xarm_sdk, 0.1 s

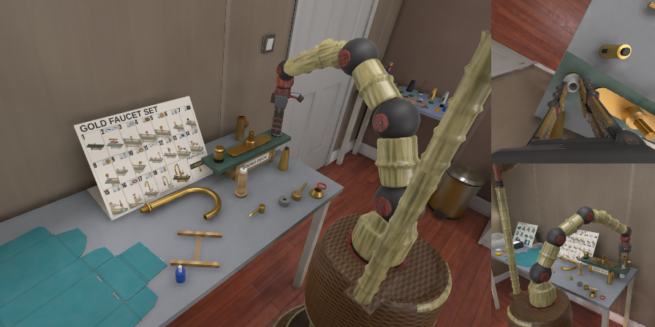R 689 -235 141, 0 -1 -100, -56 83 -1, 25. Base. Camera -116 774 818, 57 -59 -57, -67 -74 9
arm.set_servo_cartesian([689.4, -235.4, 140.5, -179.5, -0.2, -145.8])
arm.set_gripper_position(159)
base.move(0.0, 0.0, 0.0)

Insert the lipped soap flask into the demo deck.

arm.set_servo_cartesian([689.6, -235.3, 140.5, -179.5, -0.2, -145.8])
arm.set_gripper_position(256)
base.move(-0.1, -0.2, 0.0)
